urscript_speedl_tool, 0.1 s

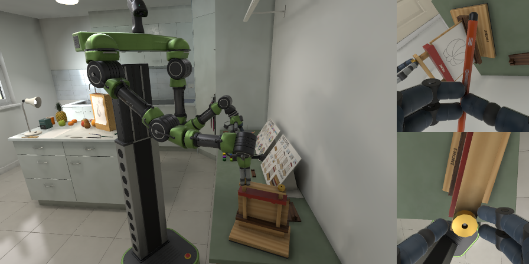R 181 492 826, 9 97 20, -8 21 -97, 32, tips 0 -25 145, 12 24 147, -12 24 147. L 220 425 1125, 11 69 -71, 68 47 56, 0, tips 0 7 128, 12 -7 130, -12 -7 130. Base. Camera 1618, -1 32 95, 100 3 0

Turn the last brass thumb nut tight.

speedl(in_tool([0.000, 0.000, 0.000, 0.00, 0.00, 0.00]), a=5) # right
rq_move(192) # right
set_thumb([0.000, 0.000, 0.000]) # right
set_index([0.000, 0.000, 0.000]) # right
set_middle([0.000, 0.000, 0.000]) # right
speedl(in_tool([0.000, 0.000, 0.000, 0.00, 0.00, 0.00]), a=5) # left
rq_move(255) # left
set_thumb([0.000, 0.000, 0.000]) # left
set_index([0.000, 0.000, 0.000]) # left
set_middle([0.000, 0.000, 0.000]) # left
set_base([0.000, 0.000, 0.00])
